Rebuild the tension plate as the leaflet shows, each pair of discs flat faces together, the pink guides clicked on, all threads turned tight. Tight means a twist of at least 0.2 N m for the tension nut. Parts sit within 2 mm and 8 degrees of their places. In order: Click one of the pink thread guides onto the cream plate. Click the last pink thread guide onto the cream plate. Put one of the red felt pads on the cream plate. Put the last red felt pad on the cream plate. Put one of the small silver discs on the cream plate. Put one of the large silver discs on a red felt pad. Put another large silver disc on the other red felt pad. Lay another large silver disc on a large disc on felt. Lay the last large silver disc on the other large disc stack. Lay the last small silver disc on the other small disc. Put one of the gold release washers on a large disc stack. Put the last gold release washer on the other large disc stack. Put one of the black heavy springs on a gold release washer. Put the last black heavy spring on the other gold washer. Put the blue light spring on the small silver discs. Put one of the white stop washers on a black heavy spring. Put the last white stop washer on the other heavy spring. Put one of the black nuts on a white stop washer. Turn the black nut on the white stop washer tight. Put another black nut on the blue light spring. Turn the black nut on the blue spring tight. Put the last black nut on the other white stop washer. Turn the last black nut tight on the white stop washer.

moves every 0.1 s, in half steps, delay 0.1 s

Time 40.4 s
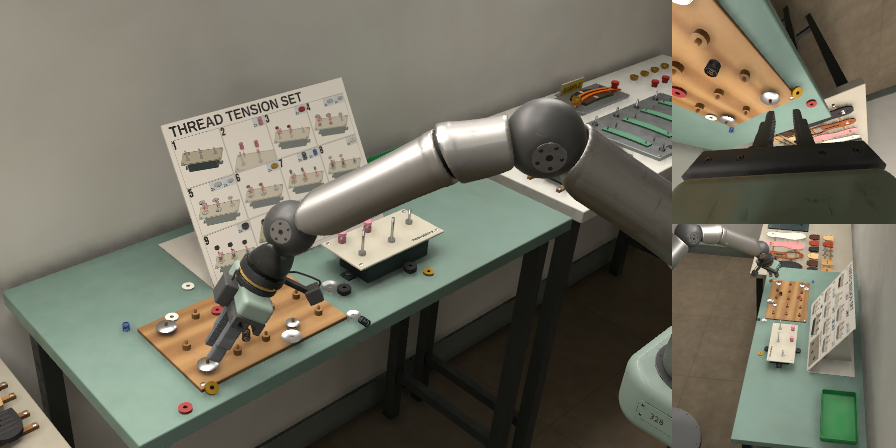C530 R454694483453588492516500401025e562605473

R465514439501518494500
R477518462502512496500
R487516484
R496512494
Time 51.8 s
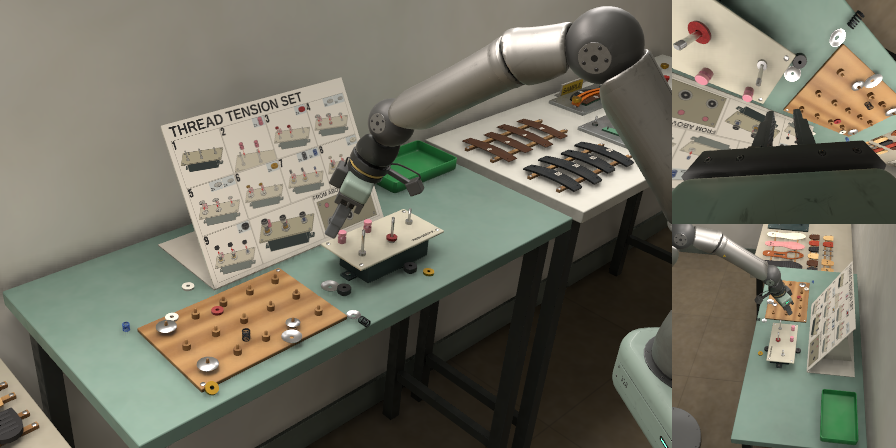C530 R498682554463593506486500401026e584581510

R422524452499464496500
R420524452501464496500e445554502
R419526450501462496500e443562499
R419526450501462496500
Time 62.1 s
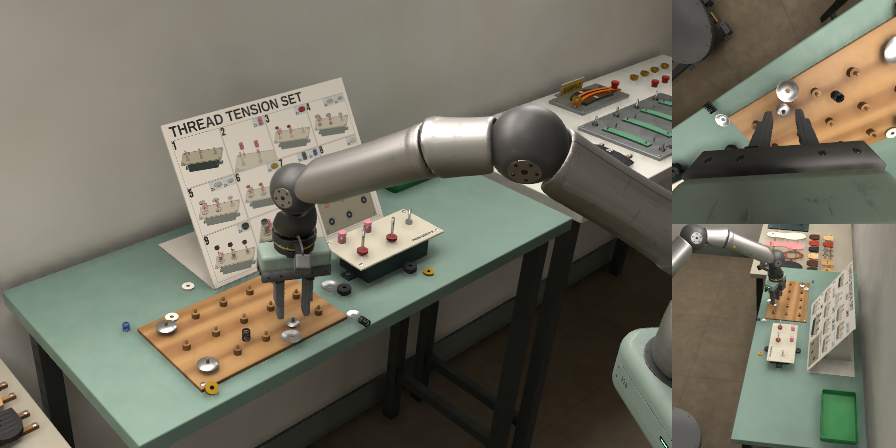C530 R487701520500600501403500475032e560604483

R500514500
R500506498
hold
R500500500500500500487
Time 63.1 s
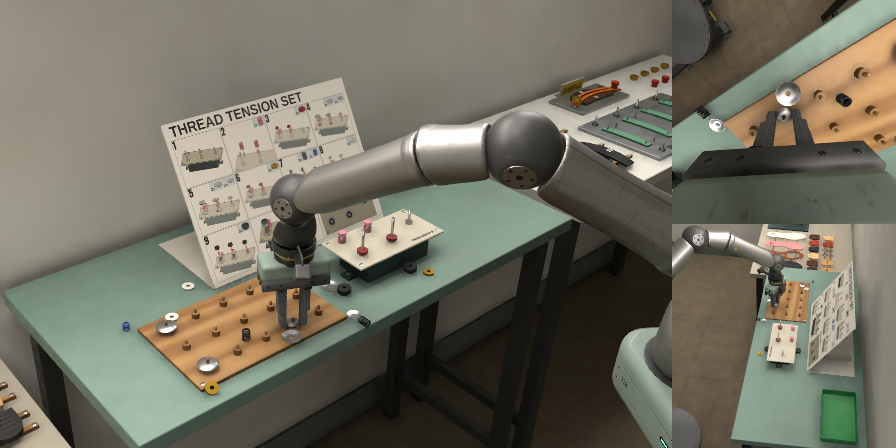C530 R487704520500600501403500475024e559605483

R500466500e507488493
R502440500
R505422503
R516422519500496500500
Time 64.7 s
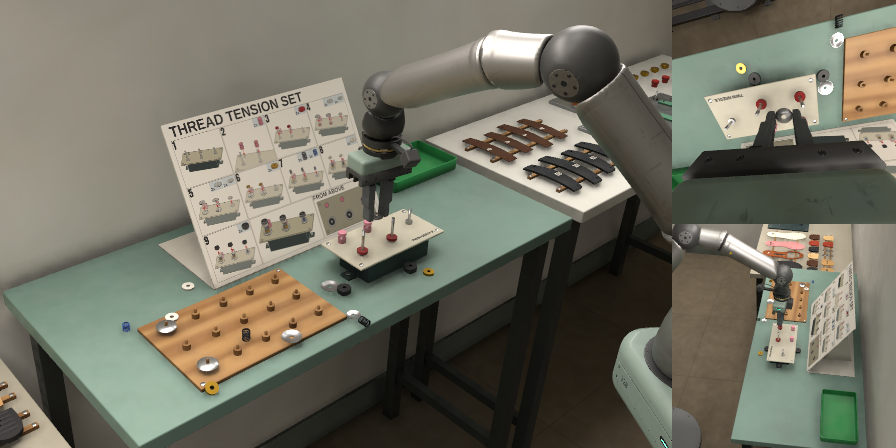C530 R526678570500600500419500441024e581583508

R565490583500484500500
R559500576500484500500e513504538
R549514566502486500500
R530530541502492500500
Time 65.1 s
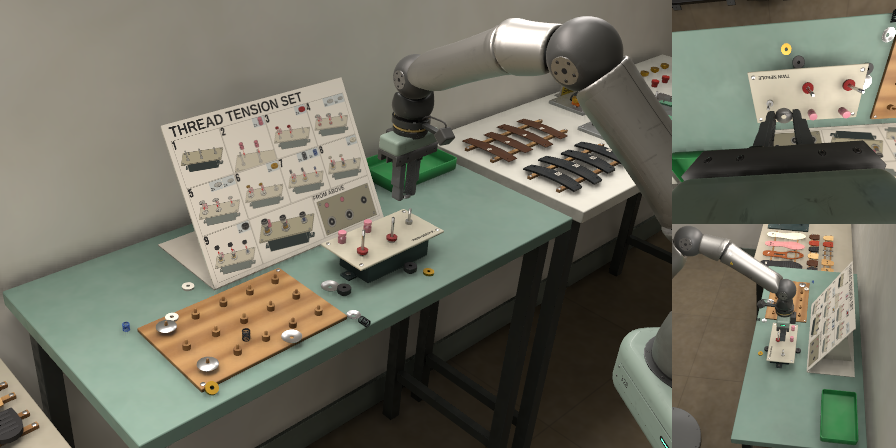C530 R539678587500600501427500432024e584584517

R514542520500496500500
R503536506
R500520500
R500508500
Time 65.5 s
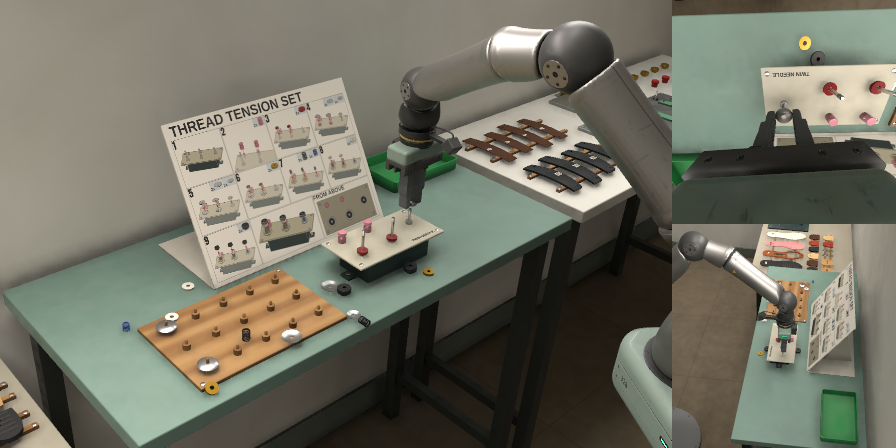C530 R541685590500600500428500430024e583587520

hold
hold
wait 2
R502506500
R502510500
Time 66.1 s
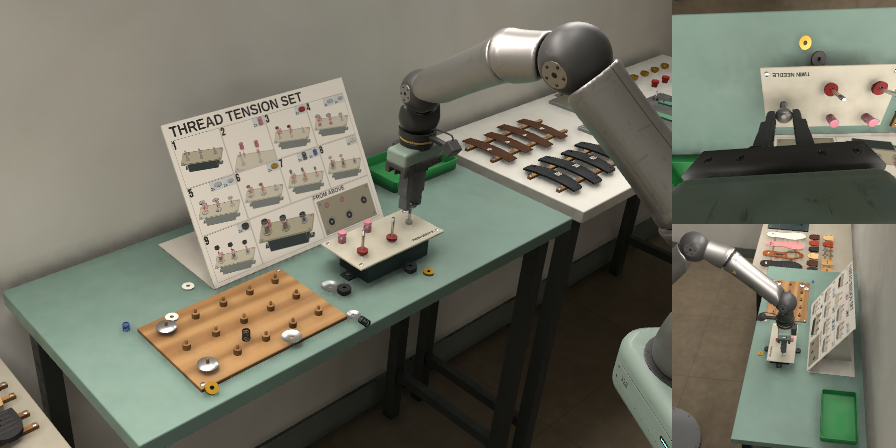C530 R541685590500600501428500430024e583587520

R500512500
R500512500
R500512500
R500510500
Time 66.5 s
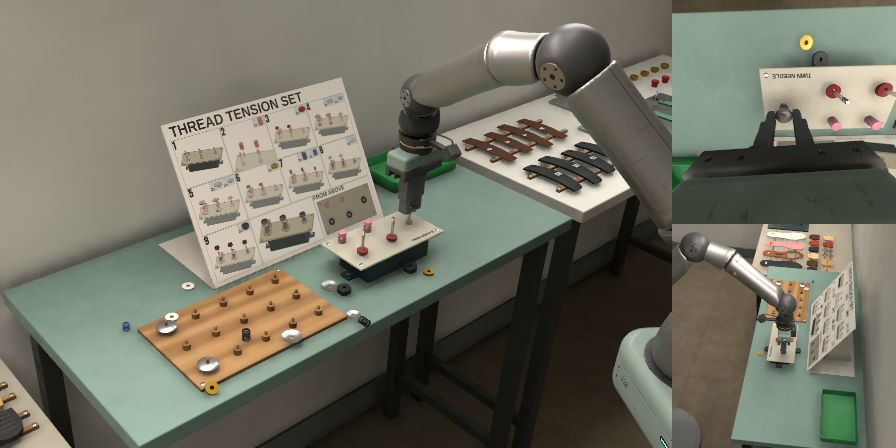C530 R541688590500600500428500430024e582588521

R500506500
hold
hold
R500514500
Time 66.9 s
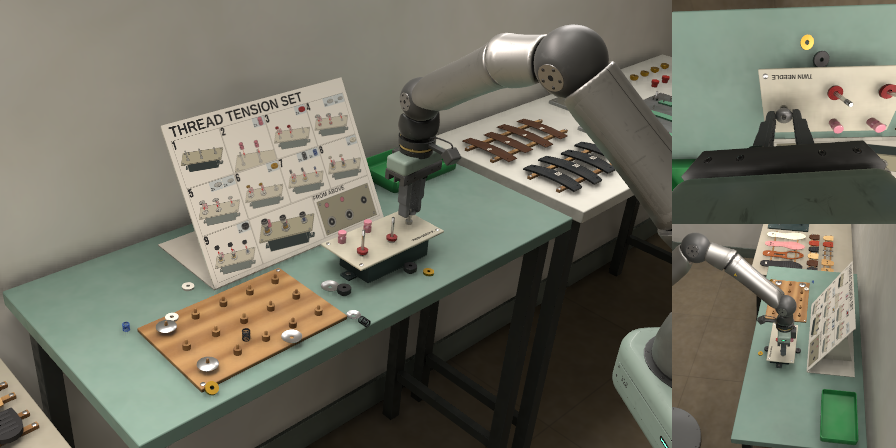C530 R541689590500600501428500430024e582588521

R500526500
R500524500
R500516500500500500510
R500508500500500500506
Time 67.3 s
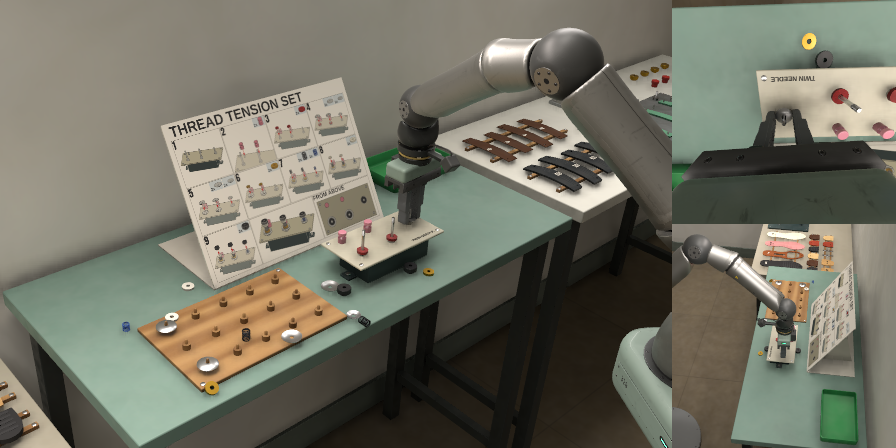C530 R541693590500600500428500430024e581590522

hold
hold
hold
hold
R500478500
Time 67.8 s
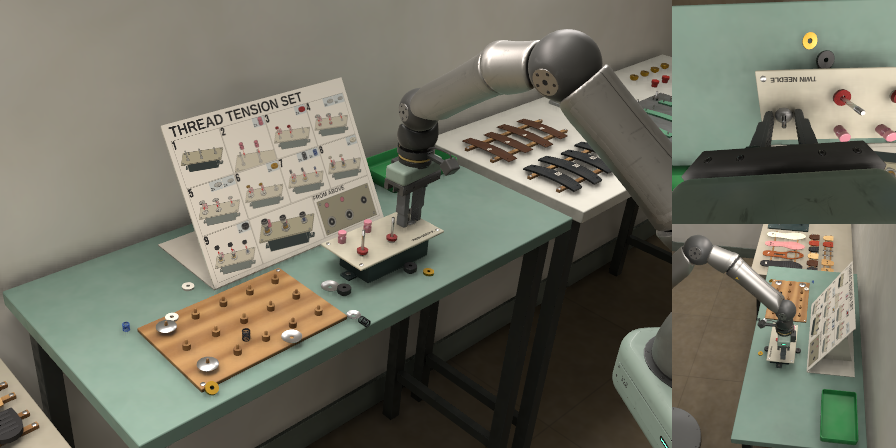C530 R541694590500600500428500430030e580590522

R498456498
R490432490500498502500
R481420477502494502500
R463436456502490502500
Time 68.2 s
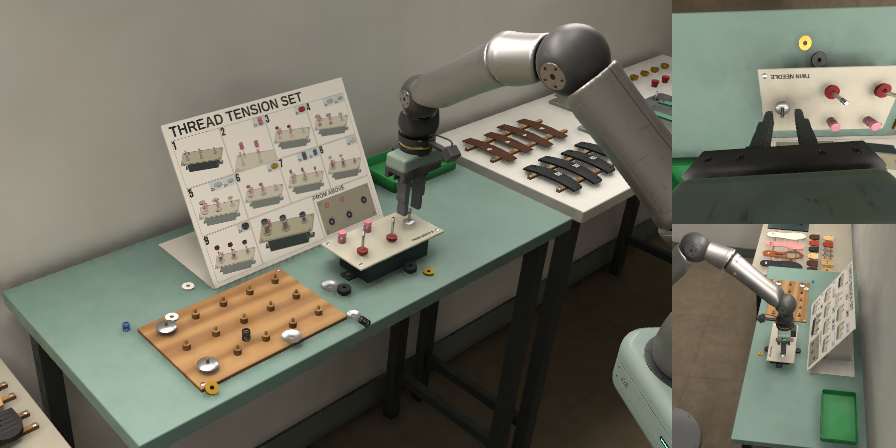C530 R539683588499600501429500430030e584584517

R445464437503486504500
R433492427505484505500
R430506424505484505500
R428512422503482506500
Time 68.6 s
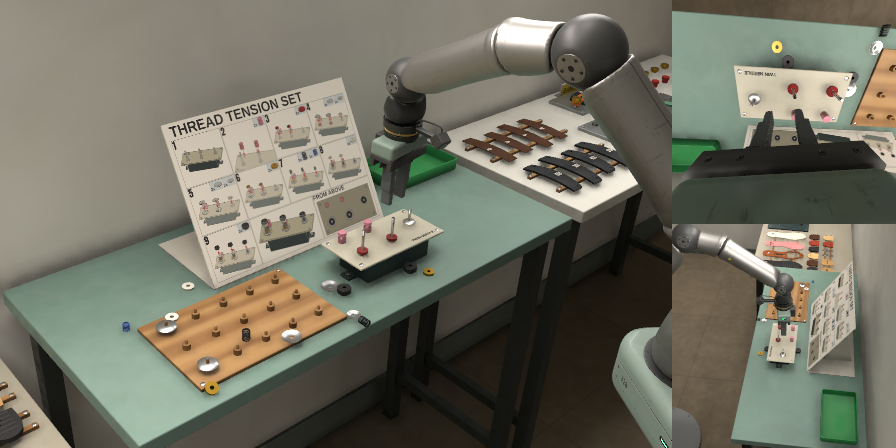C530 R527677574496600504437500422030e583581509

R430512422503482506504
R432510421503482506500
R430512422503482506500
R430512424503482506500
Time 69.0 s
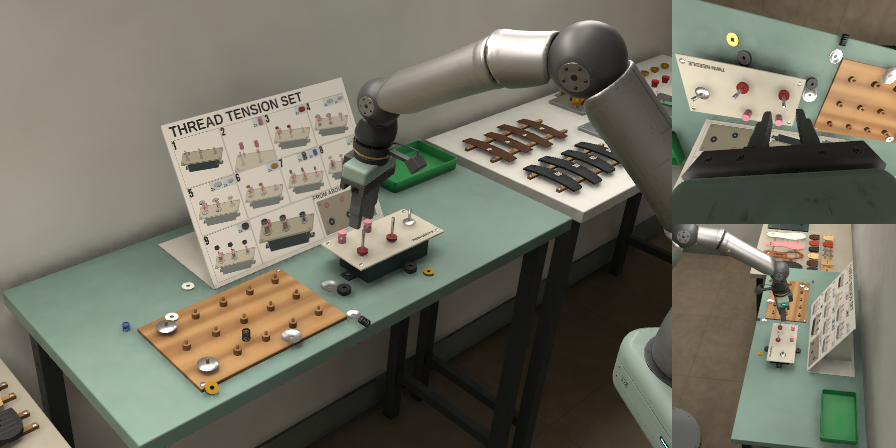C530 R512679557491599505448500414034e580582501

R430512422503482507500
R430512422503484507500
R430512422503484506500
R430512424503482506500e473524466
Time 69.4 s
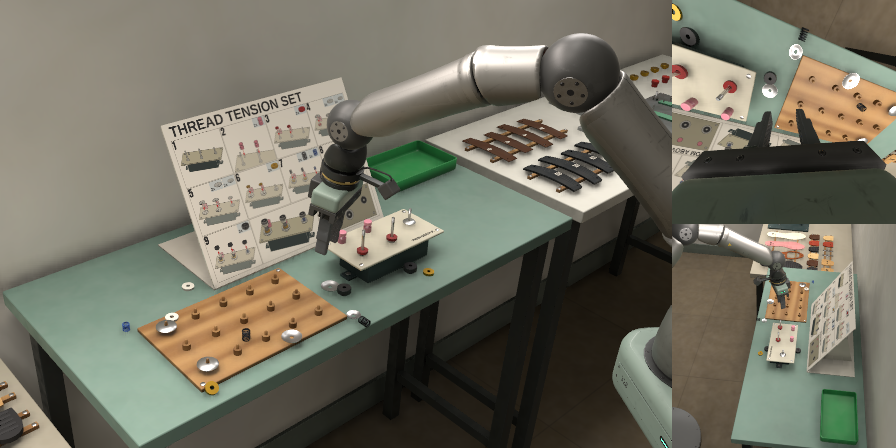C530 R496682540486599507460500408034e575586495

R430512424502482508504e473524466
R432512421502482508500
R430512424502482508500
R430512424501482506500
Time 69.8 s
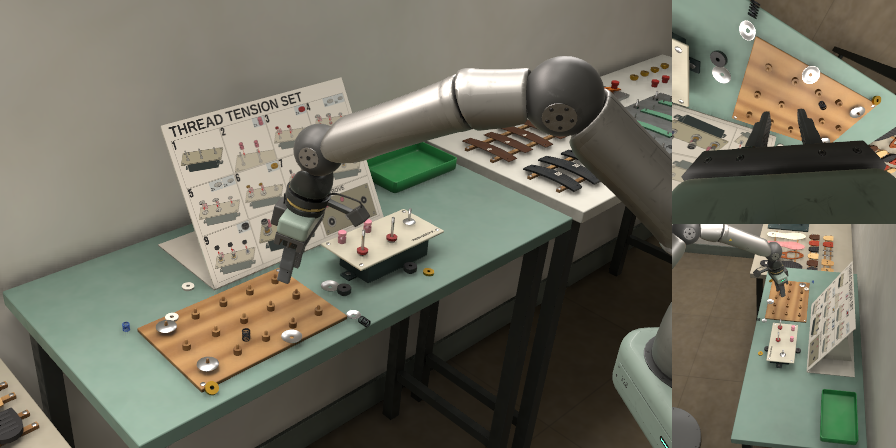C530 R481684522480598506473500404038e569592488

R430512424501484506500
R430510422502484508500
R432512421502482508500
R435512425502482508500
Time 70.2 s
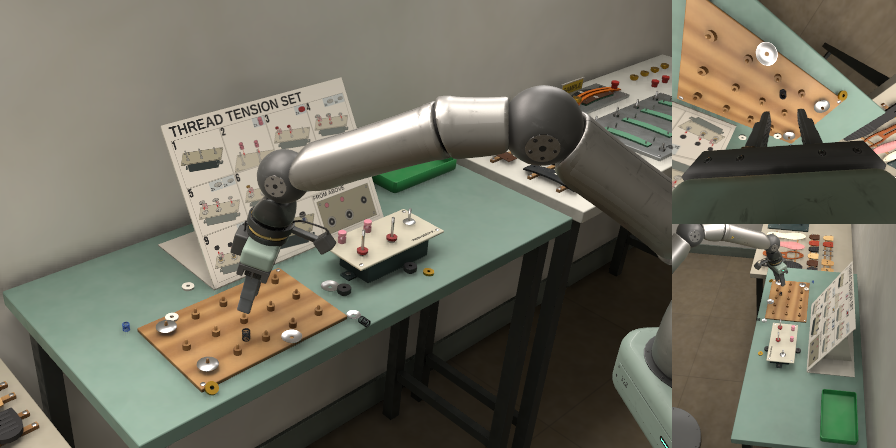C530 R465687505475597504486500401038e562601483

R439516434499484506503
R456526451499490504500
R477534474501494504500
R492528489
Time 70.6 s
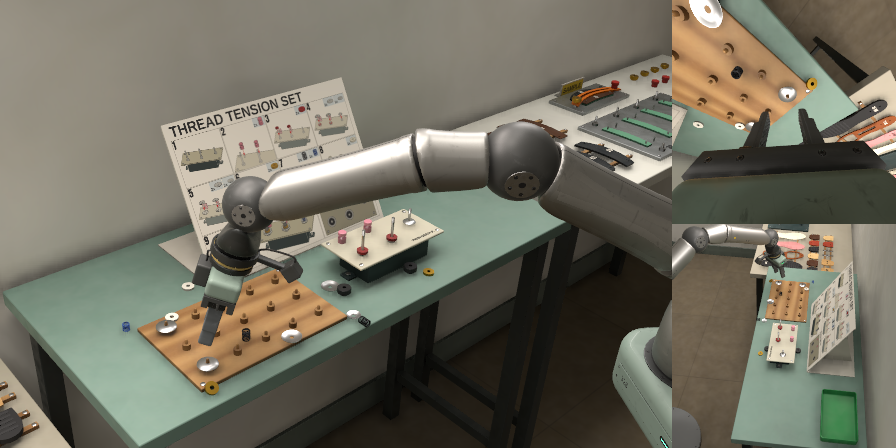C530 R454692493471596502496500400041e557610480

R498518498
hold
R500502502
hold
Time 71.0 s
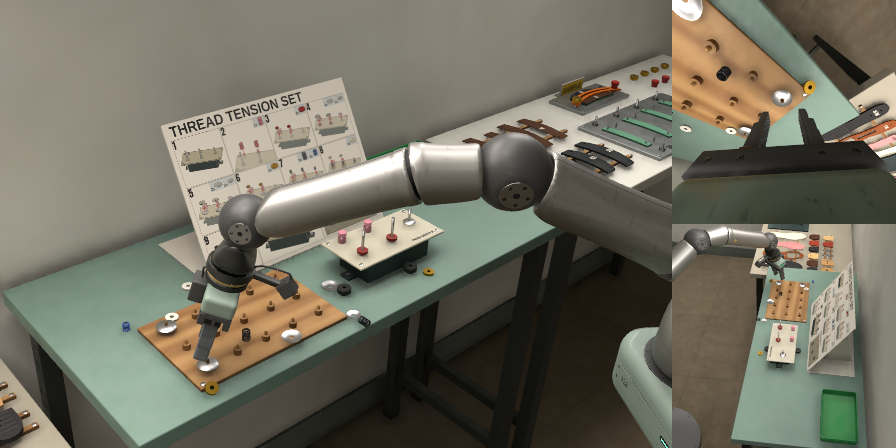C530 R453695492470595502497501400041e556611480

hold
hold
R500514502
R500528502
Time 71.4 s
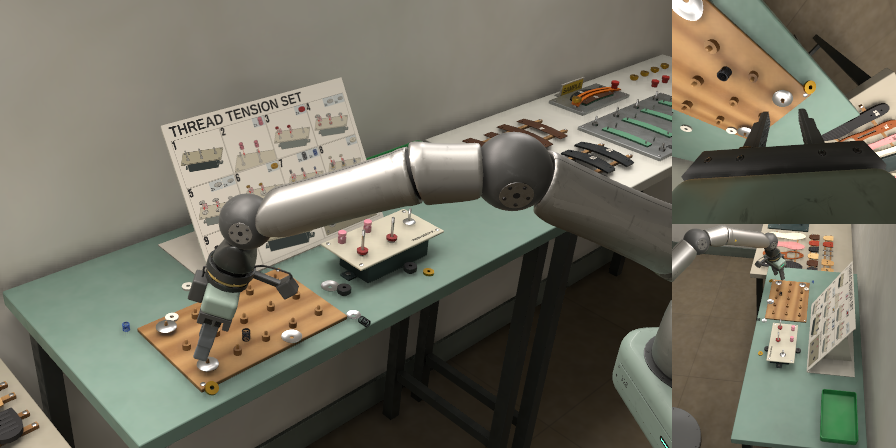C530 R453695492470595502497501400041e556611480

R500534502
R500530502
R500522502
R500514500
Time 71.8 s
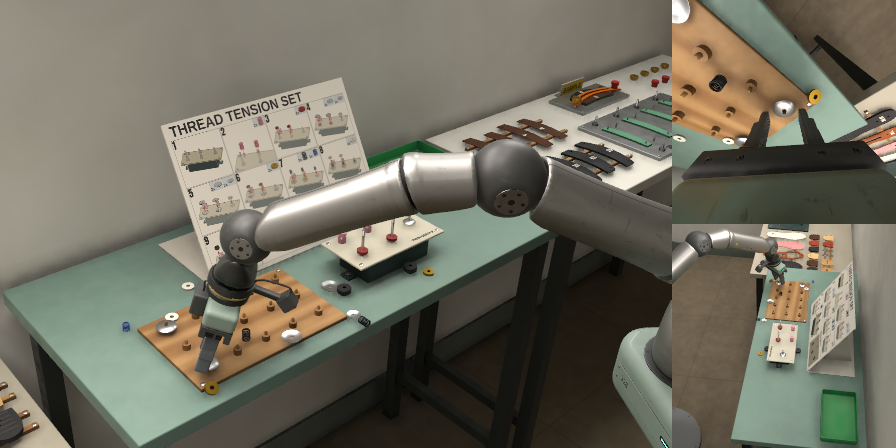C530 R453703493470595502496500400041e555614480

R500506500
hold
R500500500500500500487
hold
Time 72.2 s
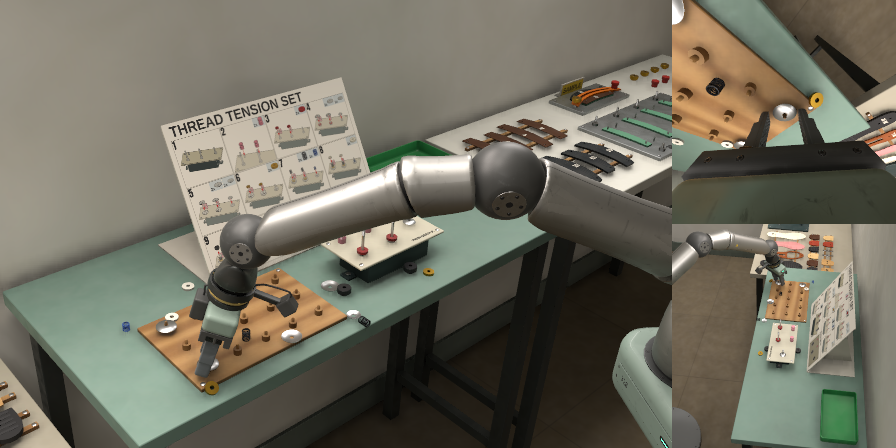C530 R453704493470595502497500400039e554615480

hold
hold
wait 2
R500484500
R500468502
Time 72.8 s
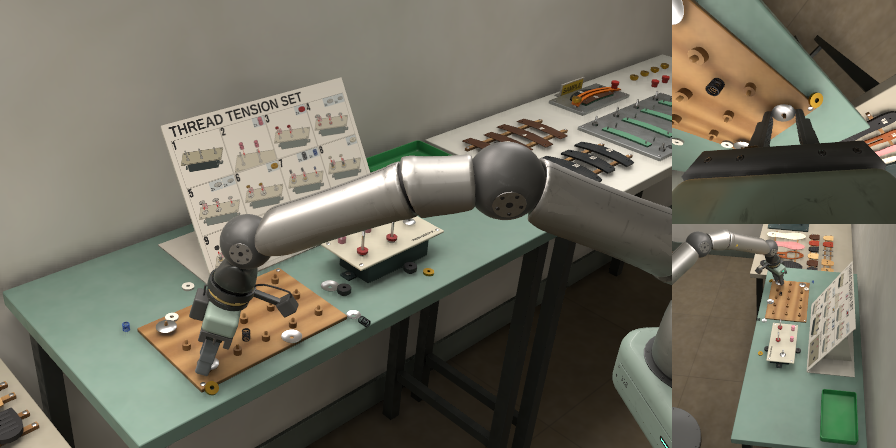C530 R453703493470596501497500400032e555614480

R505456505500502500500
R510452512
R530460531500506500500
R551476551500512500500
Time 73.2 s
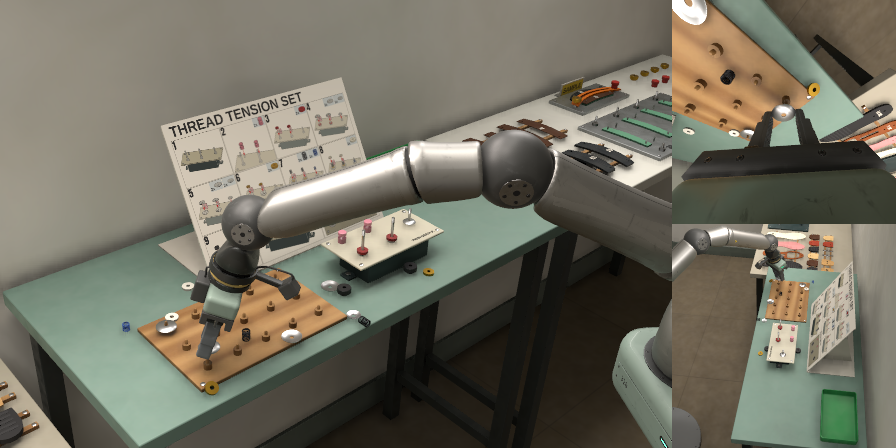C530 R455694495470595502495500400032e558607481

R561482564500516500500
R566482571500516498500
R571482574500516498500
R571482572500516500500
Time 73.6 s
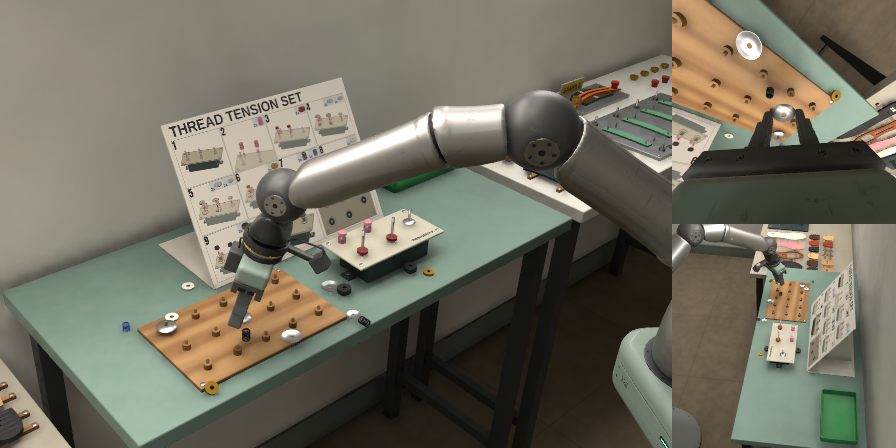C530 R469689509471595505484500401032e567594485

R568482570500516500500
R569482572500516498500
R569482572500516498500
R569482572500518500500e535468514
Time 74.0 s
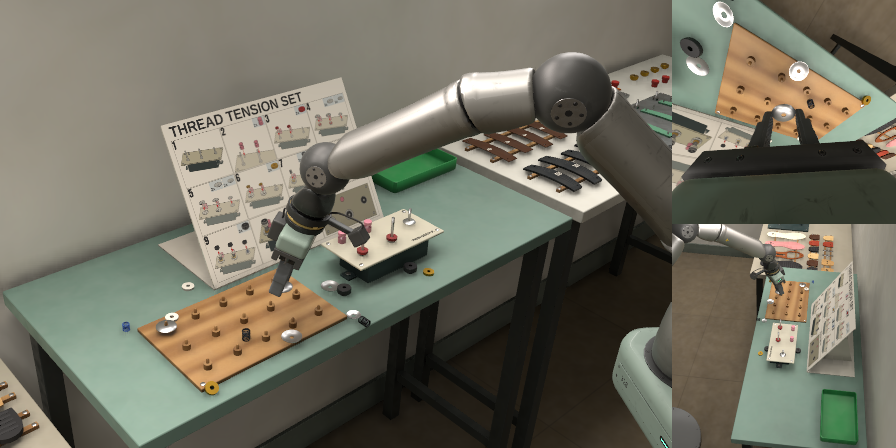C530 R485685525472595508472500404032e576585490

R569482572500518500500
R569482572500516500500
R567482573500516500500
R569484572500516498500
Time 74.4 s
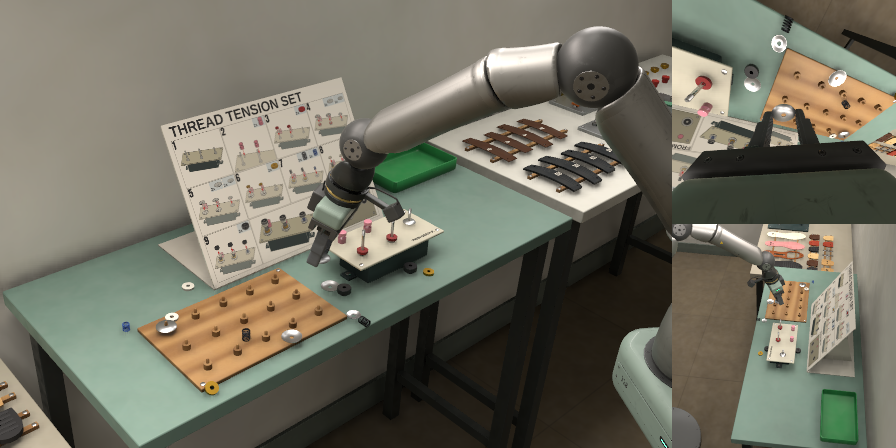C530 R500681541472595512459500409032e584578495

R569484572500516498500
R569482572502516500500
R569482572502516500500
R568482570500516500500
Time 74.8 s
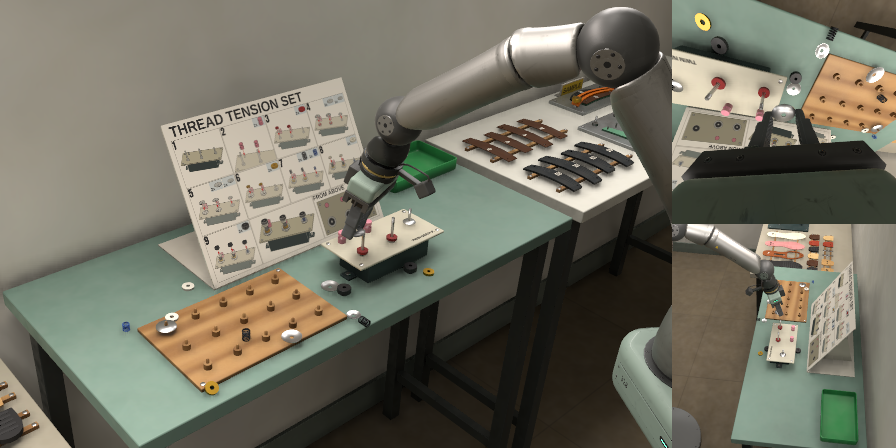C530 R515677557474595516448500414032e591574499

R564486567500516500500
R556492561500514500500
R538510542500508498500
R521524523500504498500
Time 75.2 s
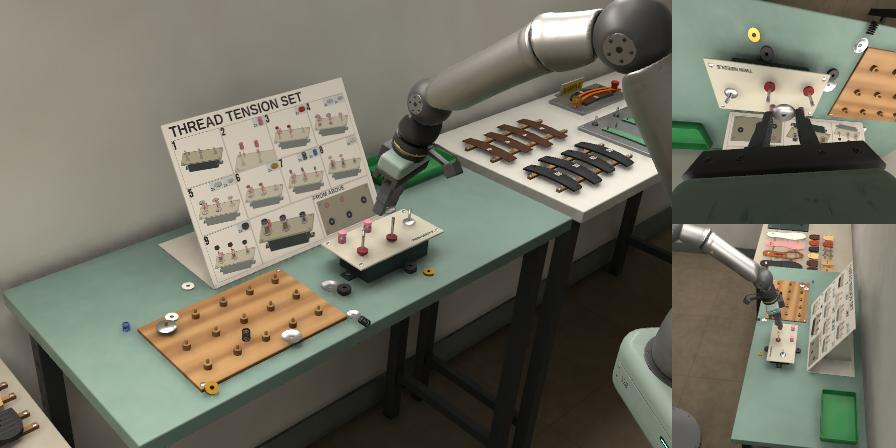C530 R528675571476595518439500421032e594572504

R507526507
R500518500
R500508500
hold
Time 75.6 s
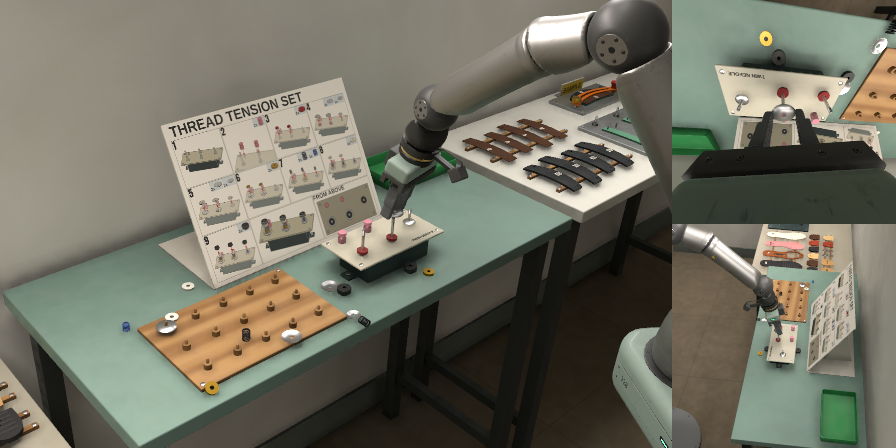C530 R530680573477596518438500421032e593574505

hold
hold
hold
R500506500
R500510502
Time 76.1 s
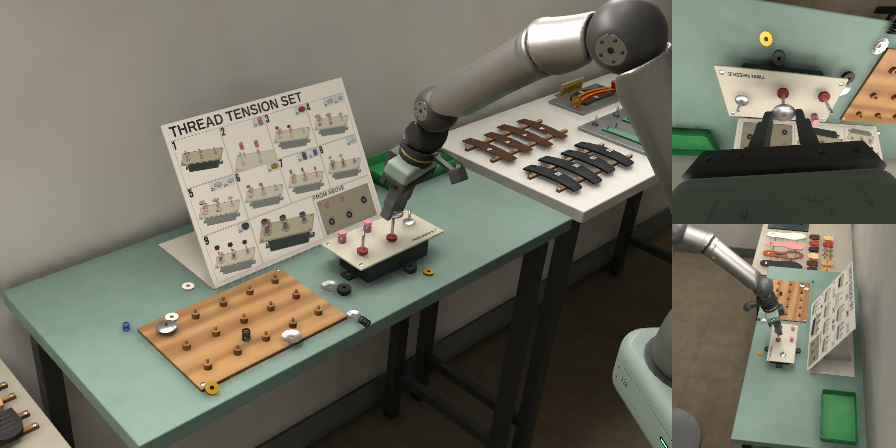C530 R530680573477596518439500421032e593574505

R500512502
R500512500
R498512500
R498512500
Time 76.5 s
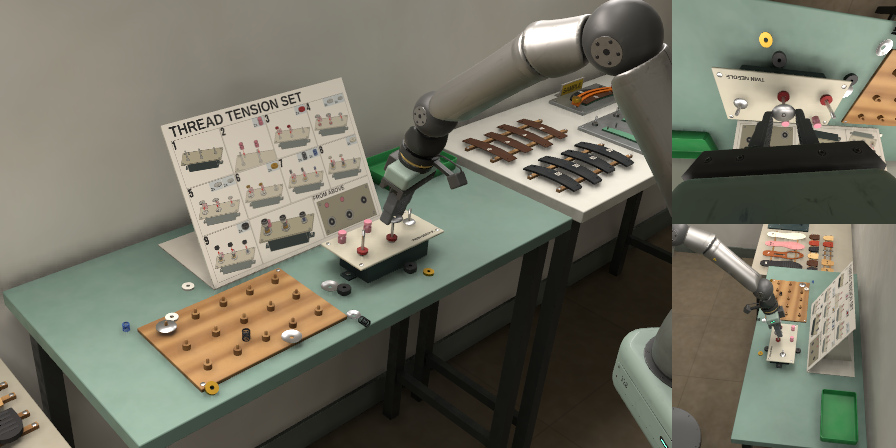C530 R530683573477596518438500421032e592575506

R500508500500500502500
hold
hold
hold
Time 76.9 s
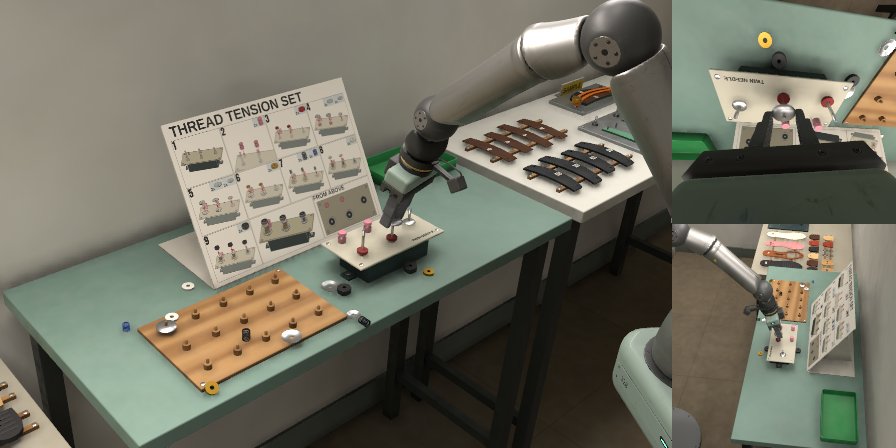C530 R530684573476595518438500421032e592575507

R500512500
R500528500
R500534500
R500532500
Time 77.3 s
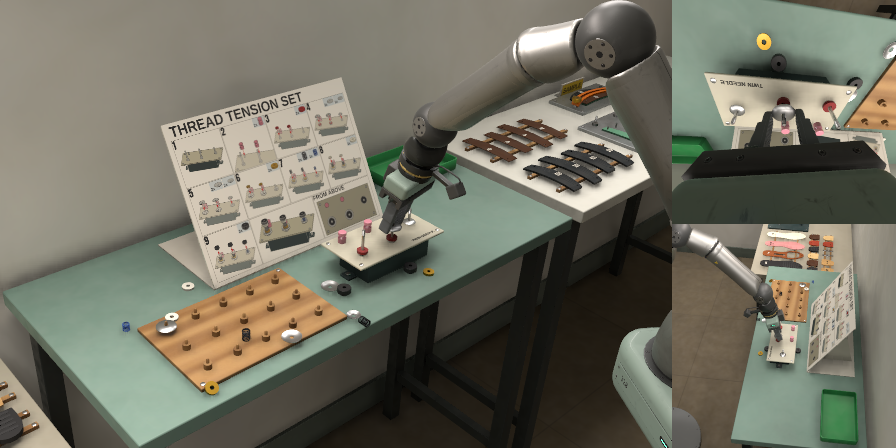C530 R530689573476595518439500421032e590576508

R500524500
R500516500500500500510
R500506500500500500506
hold
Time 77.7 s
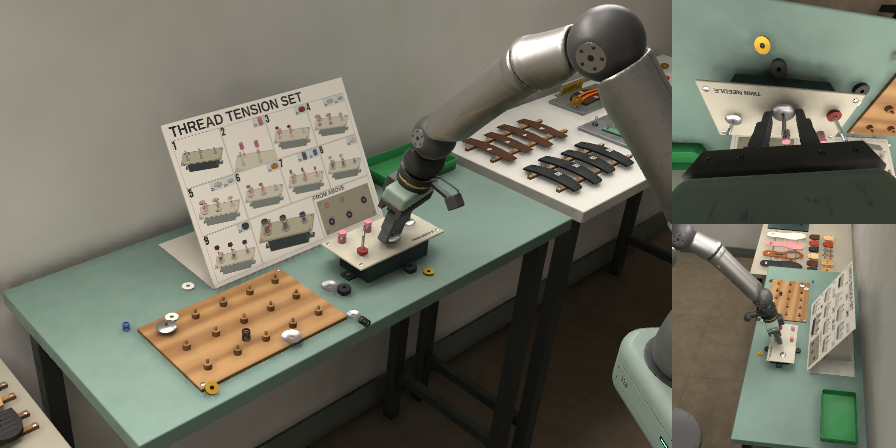C530 R530693573476595519438500421038e588578510

hold
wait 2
R500478500
R500454498
R488432492
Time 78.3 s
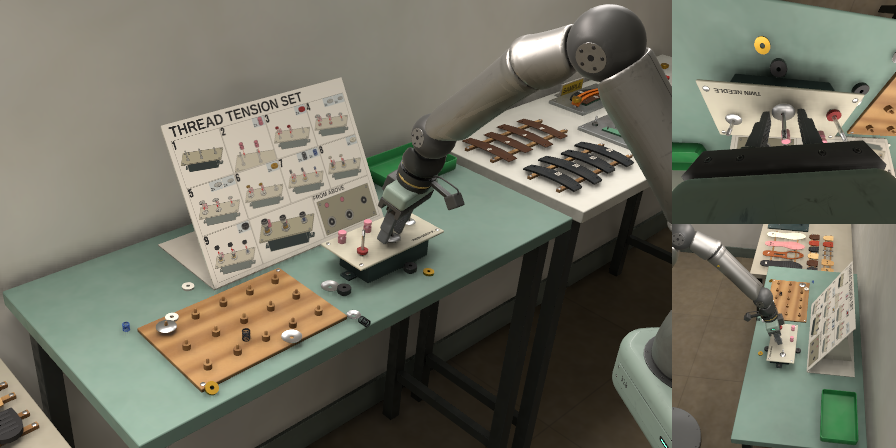C530 R530689573476595519438500421038e590576508

R472424483502502502500
R447440469503502504500
R427470457505502505500
R415500451505502505500
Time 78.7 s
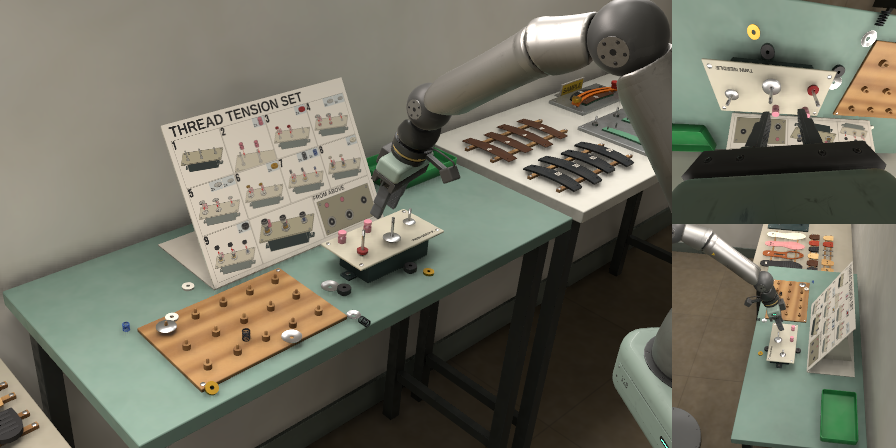C530 R522676568475595520438500422038e591574500

R411512448505502507500
R411518448505502507500e450532461
R411518448505502507500
R410518446505502507500
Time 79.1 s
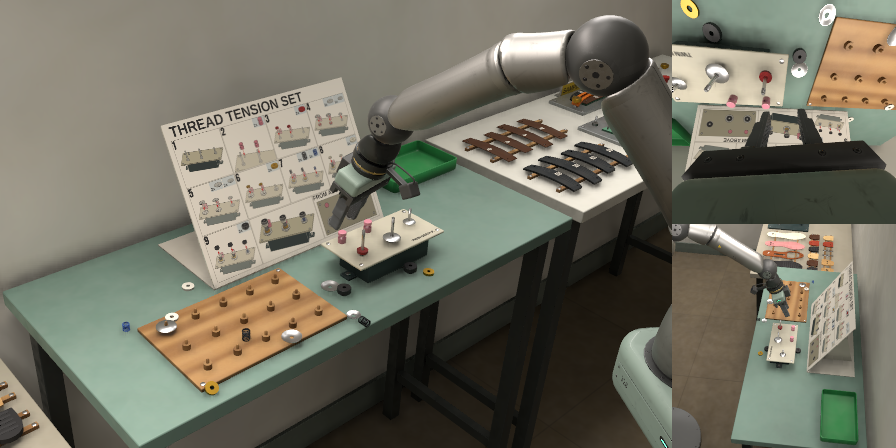C530 R502678557471592524436500423038e580581492

R411518448505502507500
R411518448505502507500
R411518448505502507500
R410518446505502507500
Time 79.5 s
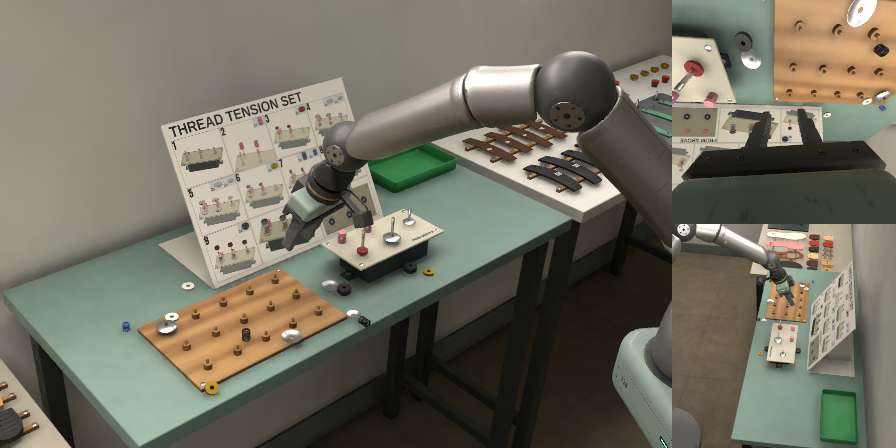C530 R482682545467590529435500424038e569591484

R410518446507502507500
R411518448507500507500
R411518448505502507500
R411518450506502509500
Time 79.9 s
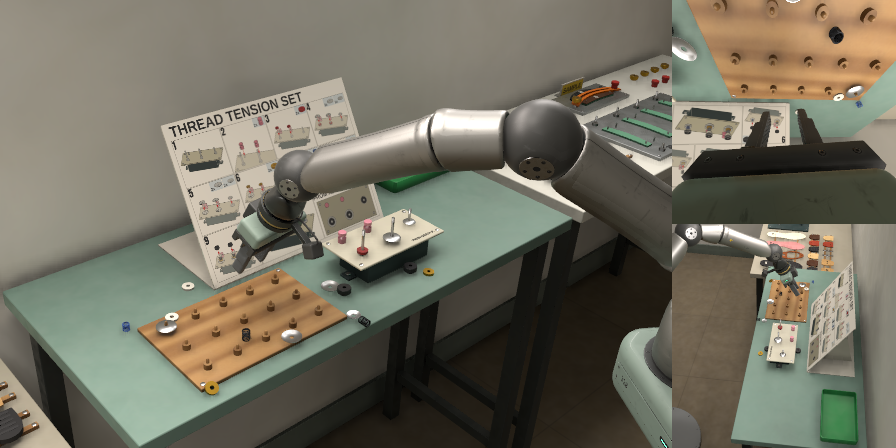C530 R465686534464587533434501425038e562602478

R411518448506502509500
R411518448505502507500
R415518451505502507503
R431518460505500505500
